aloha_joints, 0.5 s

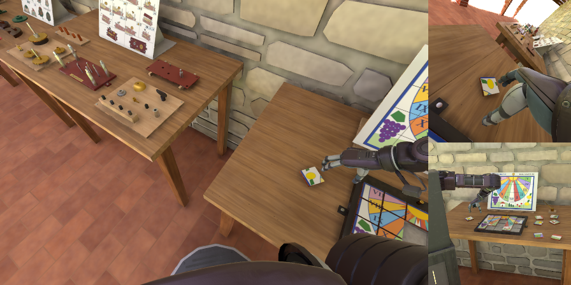R joints 109 109 -132 100 118 -51 -74, 290 -428 908, 1 0 -100, 65 76 0, 75, tips 13 -4 105, 20 83 106, 5 83 105, -8 34 55, -18 33 50. Torso joints 723. Base. Camera 119 -17 1433, 55 -10 -83, -19 -98 0
[1.904, 1.908, -2.299, 1.752, 2.052, -0.887, -1.299, 0.93, 0.013, -0.004, 0.105, 0.020, 0.083, 0.106, 0.005, 0.083, 0.105, -0.008, 0.034, 0.055, -0.018, 0.033, 0.050, 0.723, 0.000, 0.000, 0.000]

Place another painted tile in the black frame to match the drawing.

[1.756, 1.704, -2.252, 1.675, 2.239, -0.985, -1.637, 0.93, 0.013, -0.005, 0.105, 0.020, 0.083, 0.106, 0.005, 0.083, 0.105, -0.008, 0.034, 0.054, -0.018, 0.033, 0.050, 0.722, 0.000, 0.000, 0.000]
